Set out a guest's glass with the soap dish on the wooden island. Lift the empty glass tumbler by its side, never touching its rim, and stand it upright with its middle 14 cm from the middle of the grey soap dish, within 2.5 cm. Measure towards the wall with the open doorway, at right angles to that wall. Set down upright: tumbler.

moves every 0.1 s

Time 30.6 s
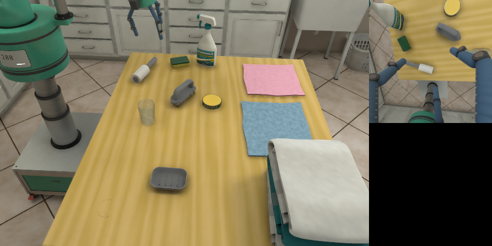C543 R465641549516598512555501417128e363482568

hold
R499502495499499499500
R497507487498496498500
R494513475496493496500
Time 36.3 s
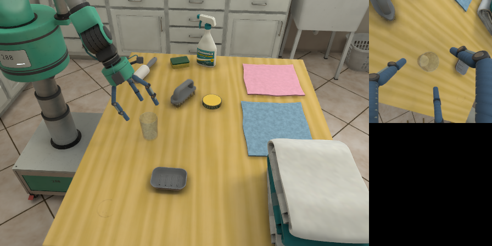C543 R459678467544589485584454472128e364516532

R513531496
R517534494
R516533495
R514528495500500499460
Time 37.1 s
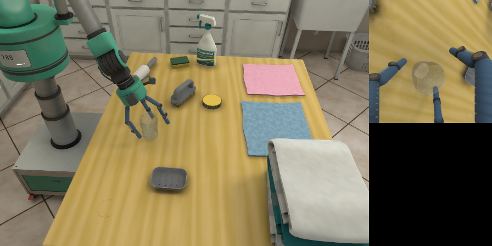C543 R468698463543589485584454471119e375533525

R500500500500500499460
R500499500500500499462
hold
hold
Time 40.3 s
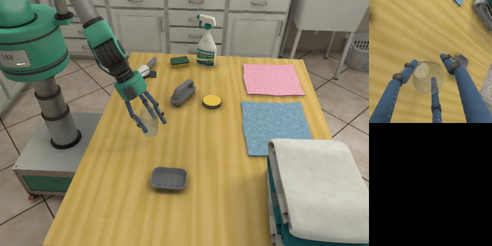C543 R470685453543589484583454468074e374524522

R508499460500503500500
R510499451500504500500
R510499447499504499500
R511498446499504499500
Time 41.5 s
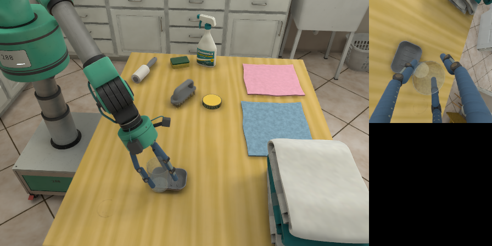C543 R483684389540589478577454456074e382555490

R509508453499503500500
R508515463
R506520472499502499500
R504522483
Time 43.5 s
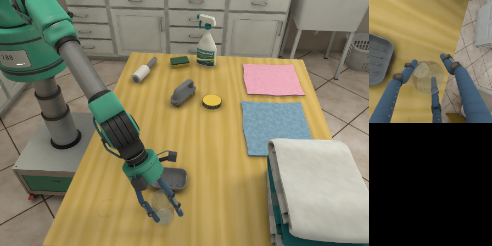C543 R487698370540588475575453454074e384583481

hold
hold
R499499501
hold
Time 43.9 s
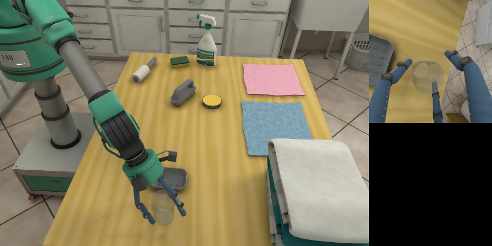C543 R487698370540588475575453454102e384583481

R499499500500500500527
R498495501
R495488503
R490477507
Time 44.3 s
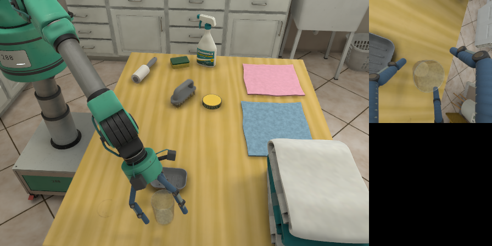C543 R486696371540588475575453454128e384580481

R485467509
R483460511
R481456512
R482459512
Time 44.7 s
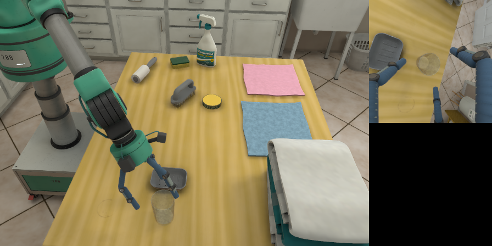C543 R479681375540588475575452454128e379560485

R484463511
R488473508
R492481505
R495491503
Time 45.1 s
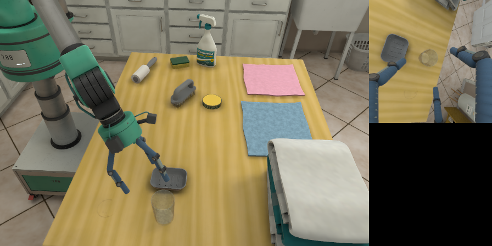C543 R474669378540588475575453454128e375546488

hold
hold
R500499500
hold
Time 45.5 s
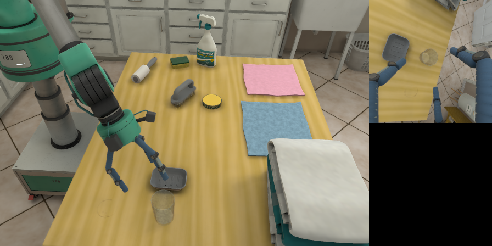C543 R473668379540588475575453454128e375546488

hold
hold
R500499500
hold
hold
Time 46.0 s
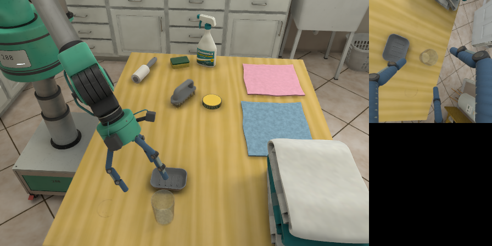C543 R473668379540588475575453454128e375546488

hold
hold
hold
hold
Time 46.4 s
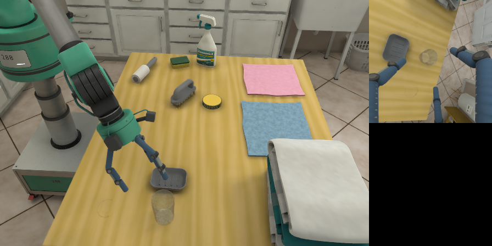C543 R473668379540588475575453454128e375546488

hold
hold
hold
hold
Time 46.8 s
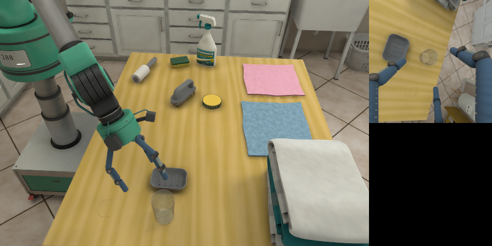C543 R473668379540588475575453454128e375546488

done
